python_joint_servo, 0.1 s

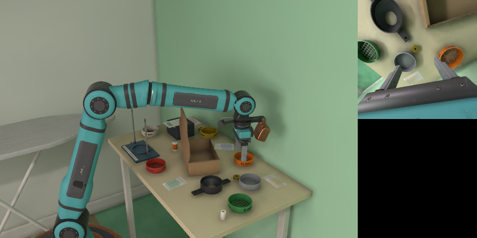R joints 31 14 86 0 80 1, 699 -378 126, 0 -1 -100, 52 85 0, 84. Camera -273 -1287 870, 54 74 -41, 80 -60 -3
arm.servo_j([0.534, 0.249, 1.499, -0.004, 1.388, 0.015])
arm.gripper.move(0.084)

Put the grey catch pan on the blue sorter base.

arm.servo_j([0.596, 0.295, 1.496, 0.005, 1.346, 0.004])
arm.gripper.move(0.085)
